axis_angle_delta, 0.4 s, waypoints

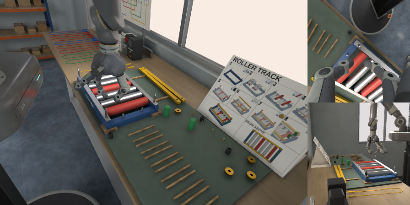R 350 208 966, -3 2 -100, -84 54 3, 27, tips 0 -26 176, 30 125 157, 0 24 178, -30 125 157. Base. Camera 341 -391 1363, 24 78 -58, 97 -24 8

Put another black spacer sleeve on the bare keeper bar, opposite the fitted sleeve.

position: -1.3 -8.3 -2.5; rotation: -0.01 0.00 1.00 20.9; thumb: 0.0 0.0 0.0; index: 0.0 -0.1 0.0; middle: 0.0 0.0 0.0; ring: 0.0 0.0 0.0
base: 0.0 0.0 0.0
